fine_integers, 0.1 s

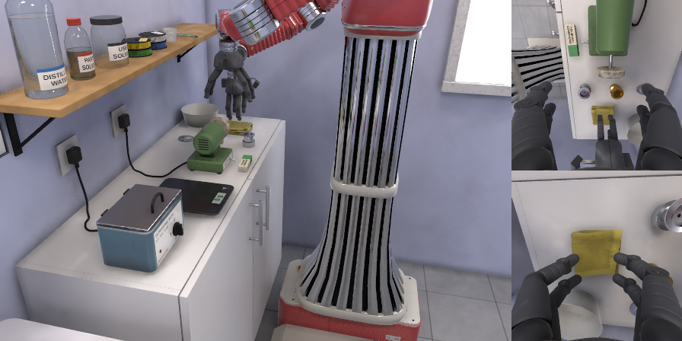R 497 -138 878, 1 -10 -99, -3 99 -10, 50, tips 18 -33 147, 18 33 147, -18 33 147, -18 -33 147. L 465 54 1010, 0 0 -100, 100 -2 0, 126, tips 18 74 147, 18 -74 147, -18 -74 147, -18 74 147. Camera 22 1452 1460, 22 -87 -45, -97 -24 0
49719,-13783,87821,-492,31331,-1569,5007,1828,-3312,14681,1842,3295,14671,-1842,3298,14652,-1842,-3268,14655,46450,5358,100955,22388,22024,29,12610,1842,7401,14657,1842,-7408,14653,-1843,-7408,14654,-1842,7408,14653

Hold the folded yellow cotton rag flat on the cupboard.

48733,-13764,89171,-496,31385,-866,5050,1828,-3329,14681,1842,3325,14668,-1842,3327,14649,-1842,-3295,14651,46434,5342,100966,22387,22024,37,12610,1842,7402,14656,1842,-7410,14652,-1842,-7410,14652,-1842,7410,14652
